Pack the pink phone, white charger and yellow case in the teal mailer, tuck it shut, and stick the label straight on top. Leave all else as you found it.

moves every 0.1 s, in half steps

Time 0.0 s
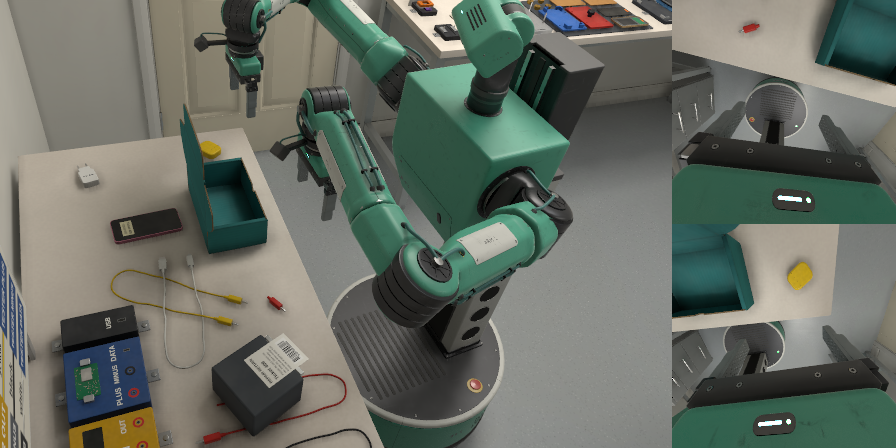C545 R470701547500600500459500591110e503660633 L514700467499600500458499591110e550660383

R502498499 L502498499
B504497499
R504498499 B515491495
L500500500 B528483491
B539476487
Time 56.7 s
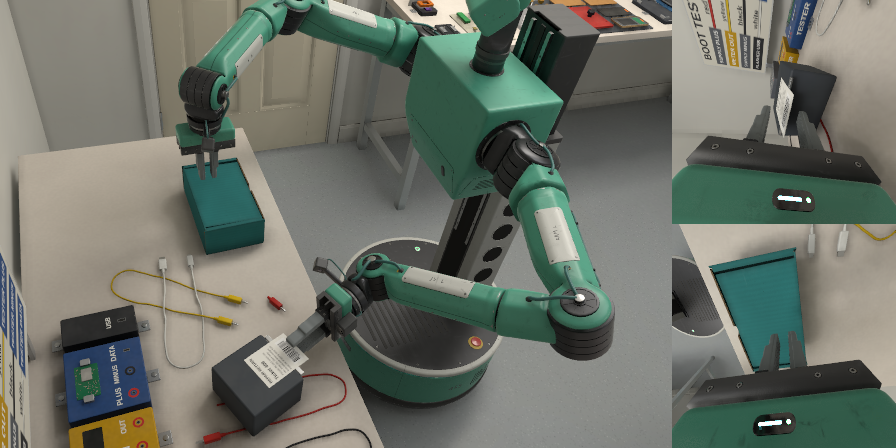C545 R458713491500600500408500462014e492654579 L508725394429518432513598512040e623682389

hold
hold
hold
hold
hold
L504486505
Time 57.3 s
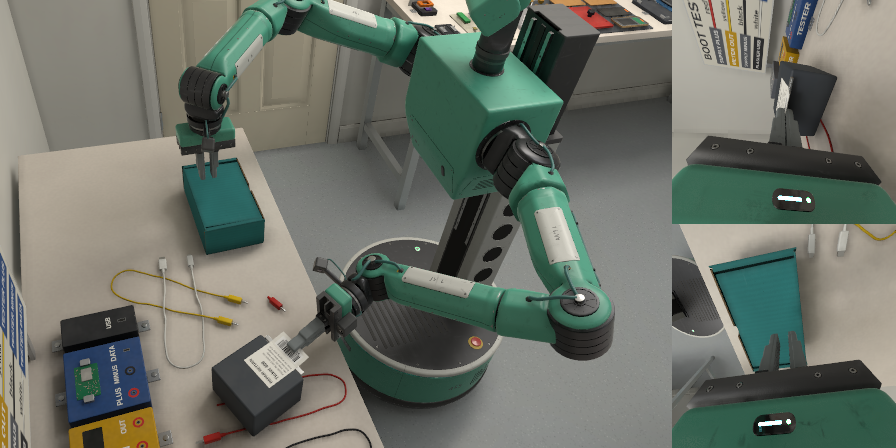C545 R458713491500600500408500462014e492654579 L508725394429518432513598512000e623682389

L506464507
L509440510
L512418513e521480500
L506420523498502501500e509476502
L495438541500504500500e488478501
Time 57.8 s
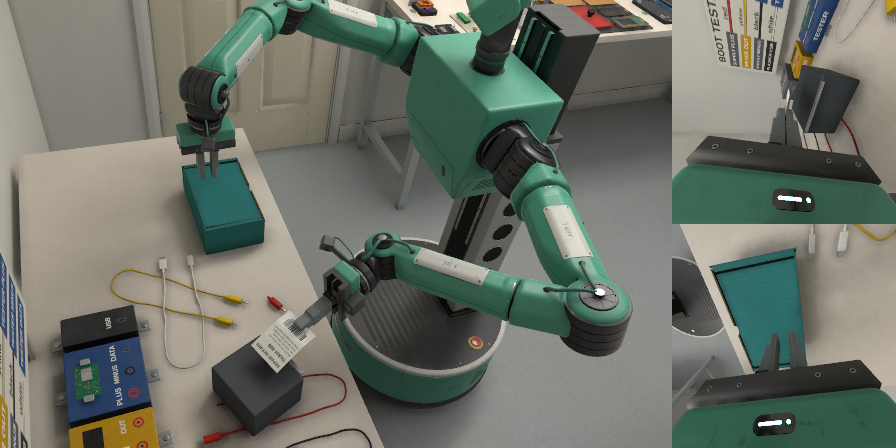C545 R458713491500600500408500462014e492654579 L510709397428517433513598512000e627679389

L481464565500506500500e459480501
L470482587500510500500e429480507
L464496601500510500500e410480510
L462506604500510500500e402482514
L460510604498512501500e398488522
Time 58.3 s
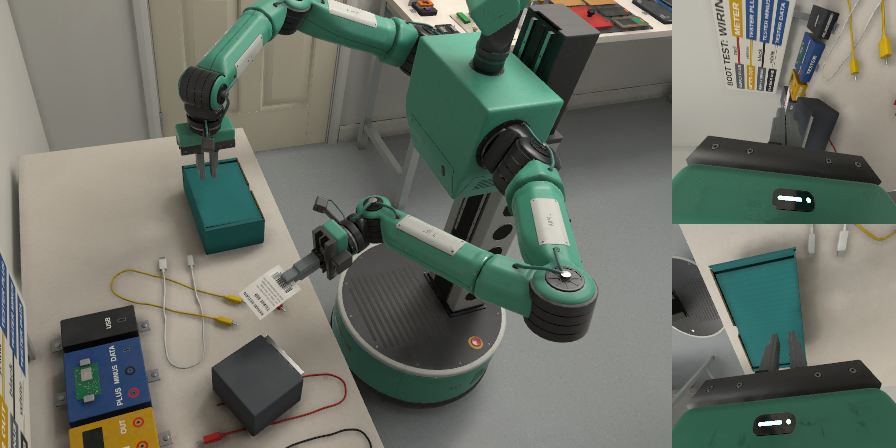C545 R458713491500600500408500462014e492654579 L502706420423518439514598511000e609673392

L460508604500512500500e398488528
L462508604500510500500e397494532
L462510604500510500500e398498538
L462512602500510500500e403500541
L462510602500512500500e407504548
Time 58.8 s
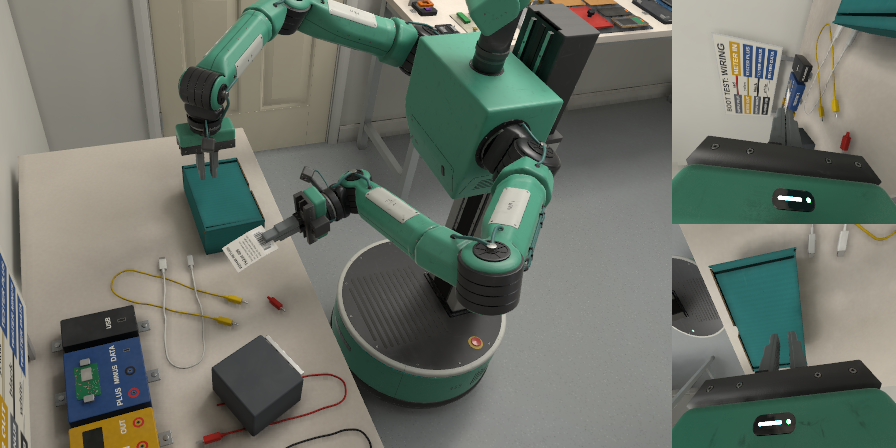C545 R458713491500600500408500462014e492654579 L492709444418518446515598510000e581672401

L462508604501512502500e409504554
L462510604500510500500e411506560
L462508604500510500500e416510563
L462510604500512500500e424512562
L464510601500512500500e429512567
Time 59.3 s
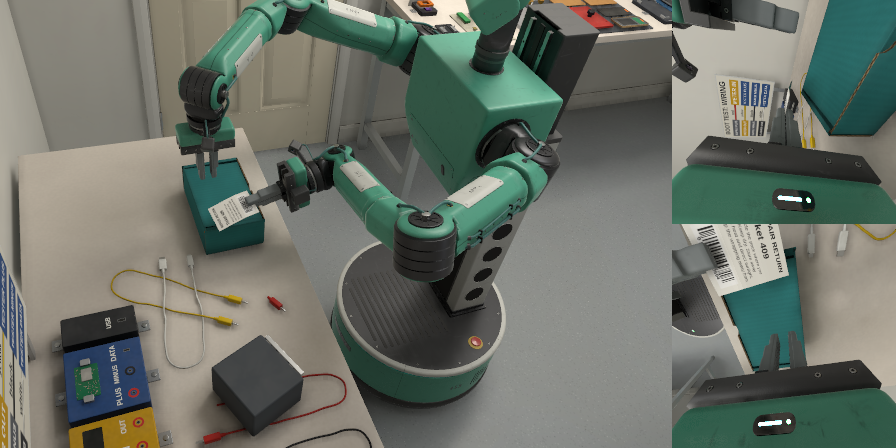C545 R458713491500600500408500462014e492653579 L479712474412518455516598508000e558673417

L464510601500510500500e434514568
L467508592501510502500e445514563
L472506578499510502500e457512553
L482504555e471510537
L495500526e486504518
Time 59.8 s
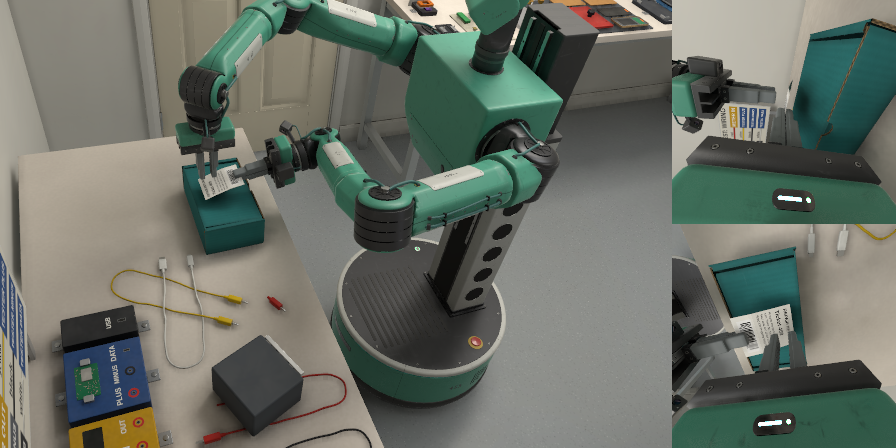C545 R458713491500600500408500462014e492653579 L471714496409517462516599506000e544676433

hold
hold
hold
hold
hold
L501500498
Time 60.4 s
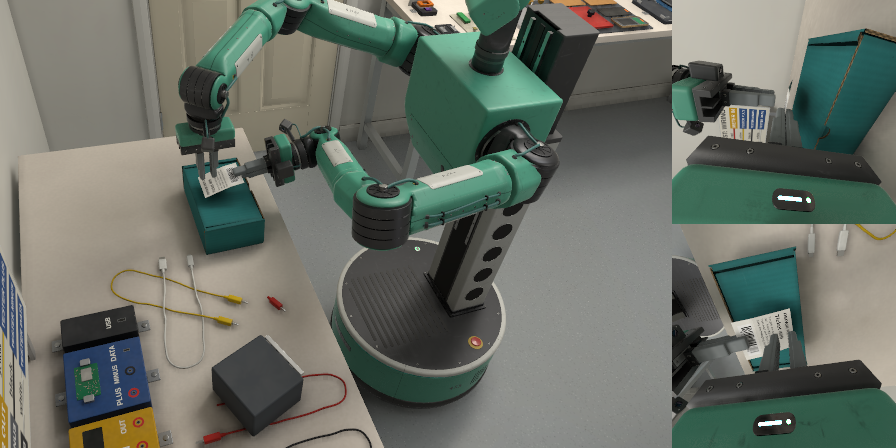C545 R458713491500600500408500462014e492654579 L471714497409517463516599506000e544676434

hold
hold
hold
L504514501
R502502501 L506530498
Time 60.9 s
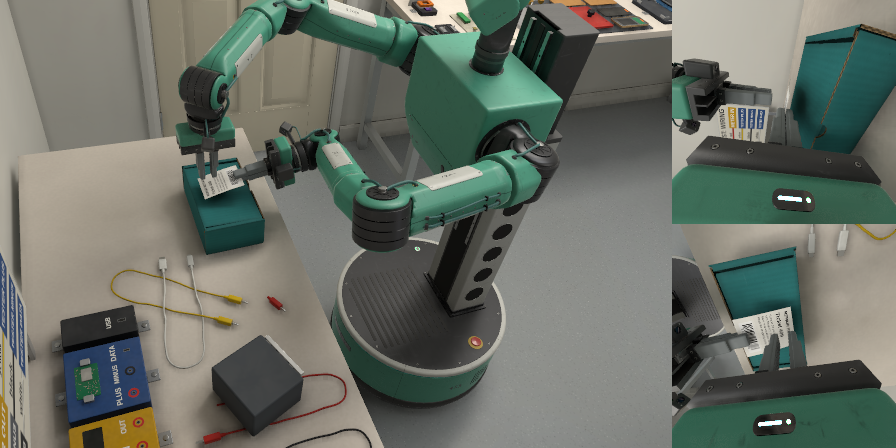C545 R458713491500600500408500462014e492654579 L471717497409517463516599506000e544677433

R502526499 L504532499
R502550499 L502524499
R504556499 L502514501
R502544499500502500500
R502534501
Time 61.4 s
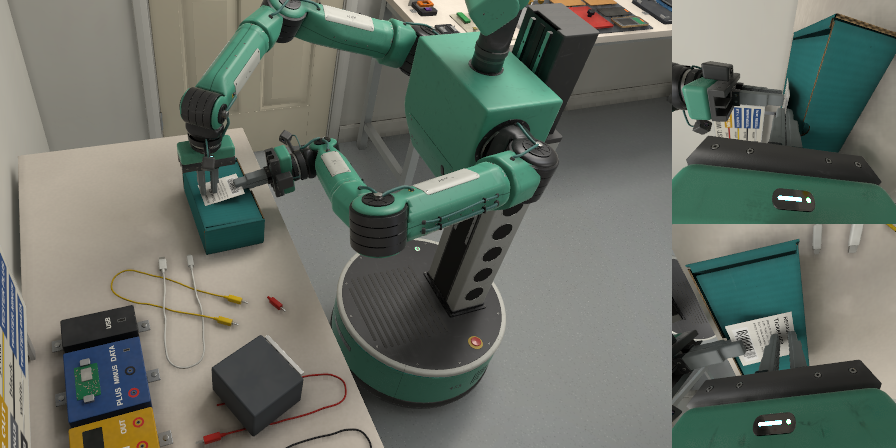C545 R458725491500600500407500463014e490659579 L471722496409517462516599506000e543681434

R504524501
R502514501
hold
hold
L502498501500500500510
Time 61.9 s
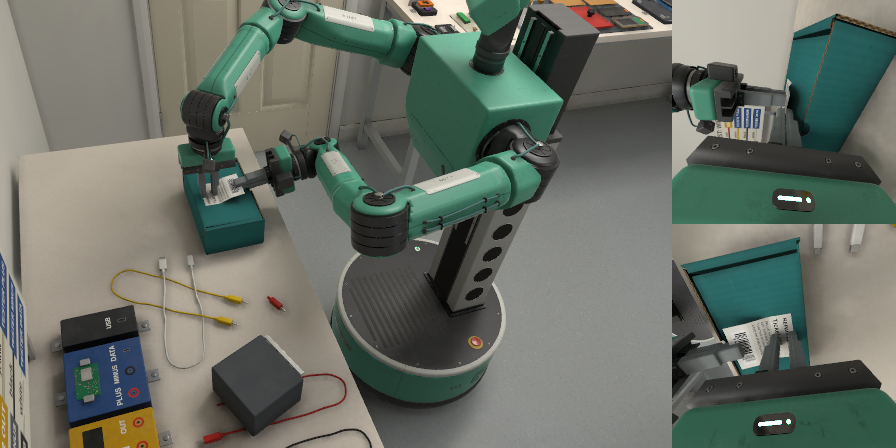C545 R458726491500600500407500463014e490660579 L471722496409517462516599506000e543681434

hold
hold
hold
L511494503
L528488511
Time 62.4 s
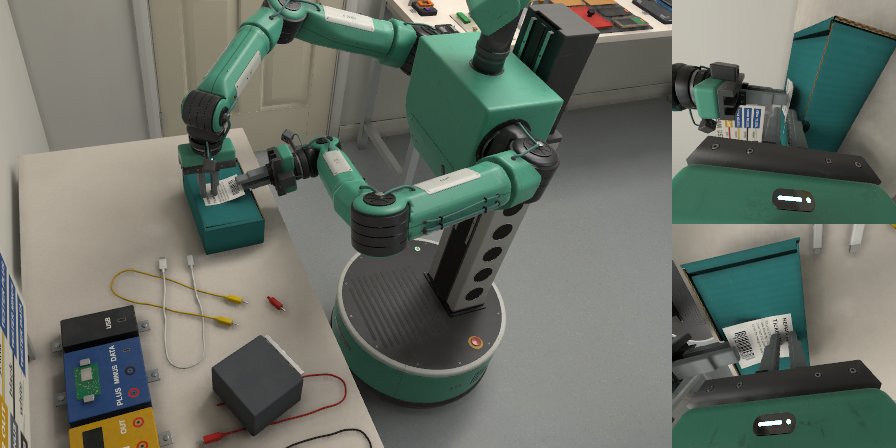C545 R458726491499600500407499463014e490660579 L473721497409517463516599506010e543681434

L541480514e498488507
L547474512
R507502502 L547472489
R514482505 L546476456
R528470511 L545476432e554478433
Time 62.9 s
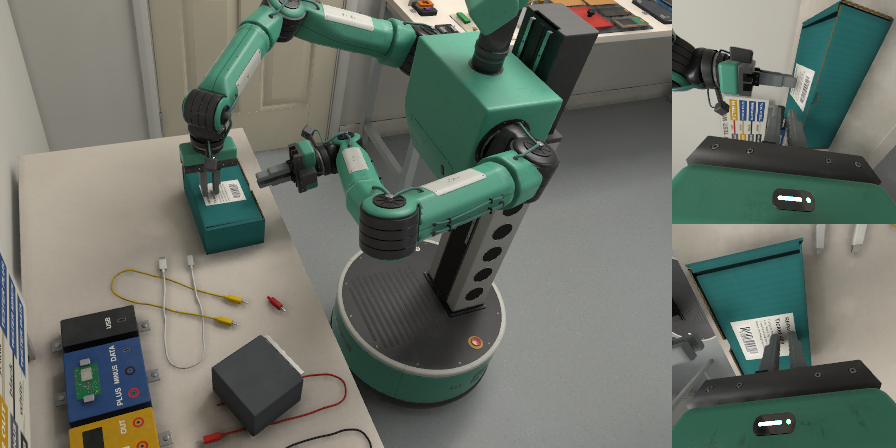C545 R459724491500600500407500463014e490659579 L485715493409518463516598507010e547677429

R544470517 L547476421e568474423
R547490520 L544478419e576480423
R536512517 L539480417e584484427
R524526510 L535484422e584488435
R512528505 L530486434e576492446
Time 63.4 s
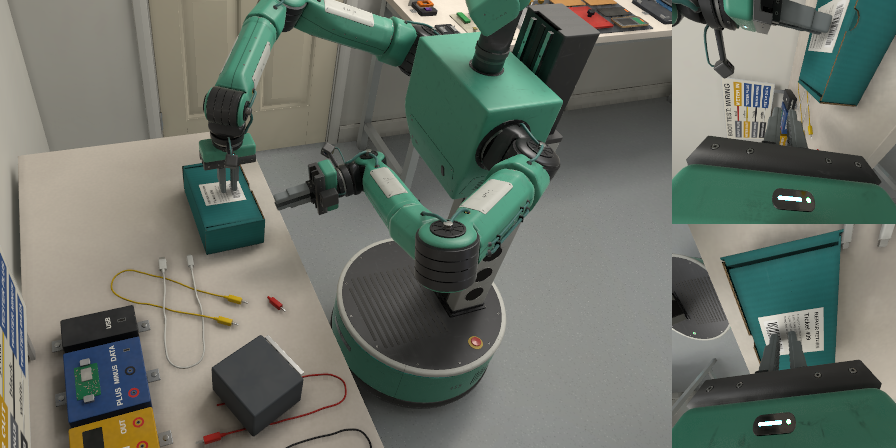C545 R468725495500600500407500463014e489655586 L496710471409517463516599507010e568671409

R505518503499500502500 L521490455
R502506501497500505500 L511496480
R501506502498500507500
R501506502496500509500
R501494502
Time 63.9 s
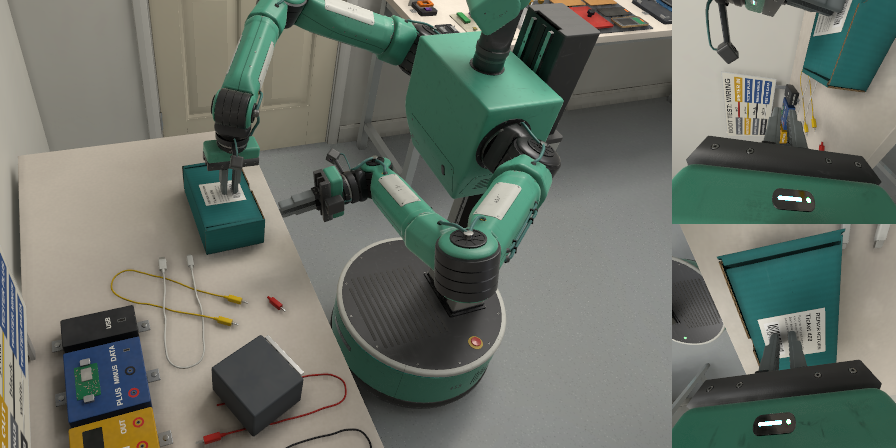C545 R469726495494600497407493463013e489654587 L498709467409517463516599507010e575671404

R502478501501498498500
R502456501504498493500
R501442502504500491500
R502452501502500491500
R502476501501500496500
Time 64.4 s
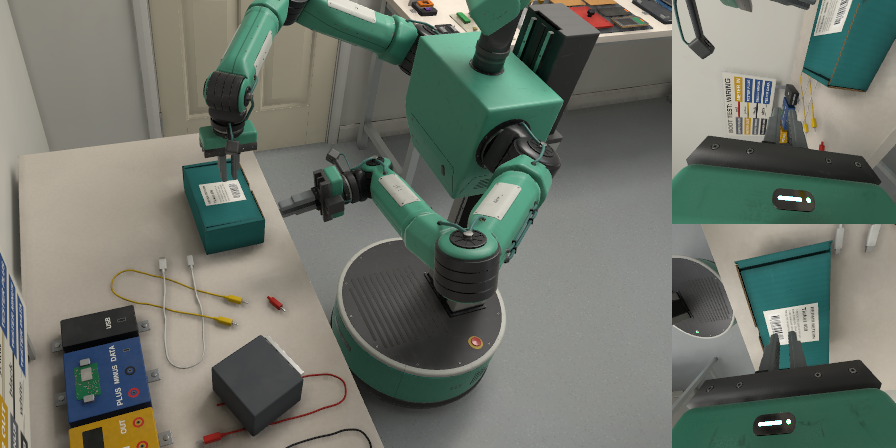C545 R469716495500600500407500462014e491652586 L498709467409517463516599507010e575671404

L501498502
hold
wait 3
L501498504
hold
hold
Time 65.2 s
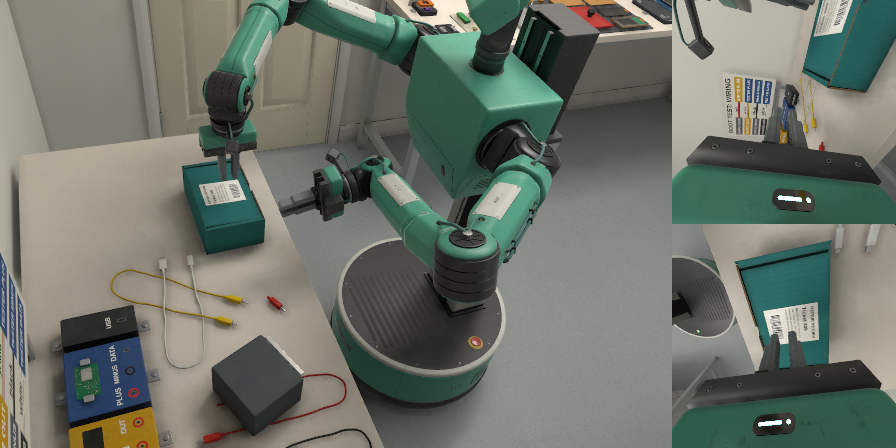C545 R469716495500600500407500462014e491651586 L498709467409517463516599507010e575671405

hold
R496488532500500500536 L502498501500500500540
R492476560
R491468579e500478568
R490466584
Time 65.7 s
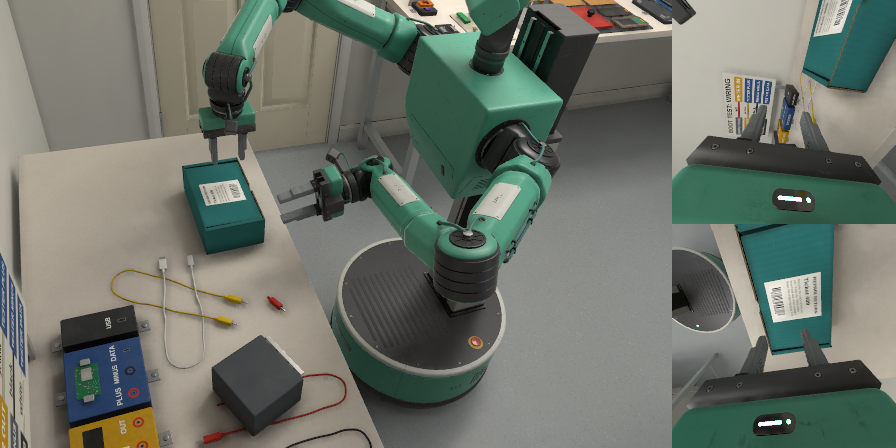C545 R467711508500600500407500462050e490648596 L498709467409517463516599507050e575671405

R488466584 L501498502
R490468584
R491470579
R491474567
R494482539
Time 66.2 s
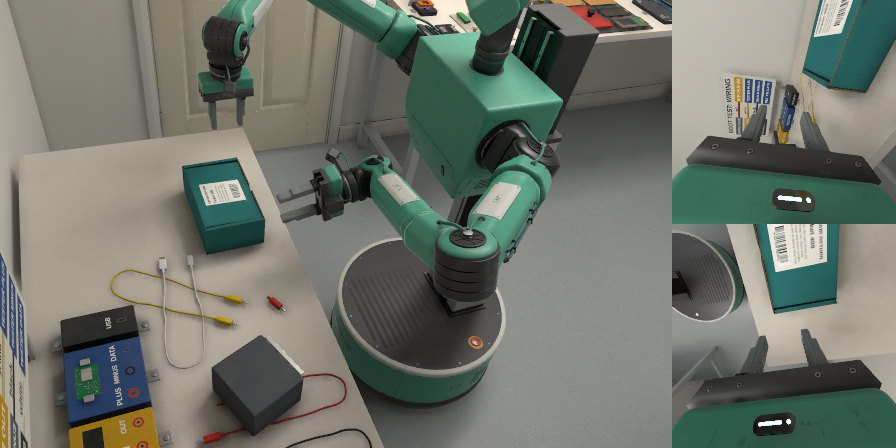C545 R463704527500600500407500462050e492645616 L498709467409517463516599507050e575671405

R500494515
hold
hold
R502498499
hold
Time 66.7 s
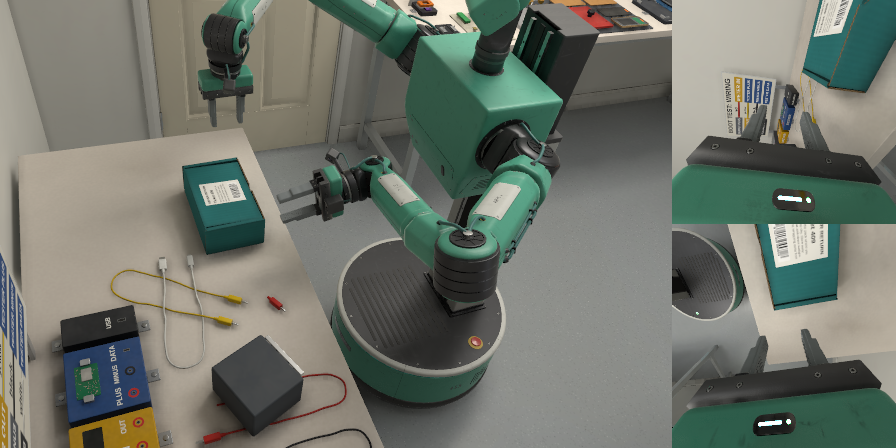C545 R463703528500600500407500462050e492645617 L498709467409517463516599507050e575671405

hold
R502498501
hold
hold
hold
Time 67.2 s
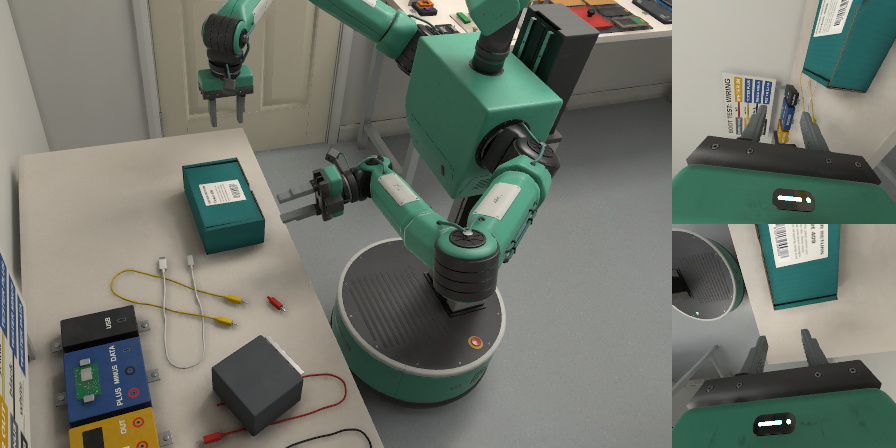C545 R463703528500600500407500462050e492645617 L498709467409517463516599507050e575671405

done
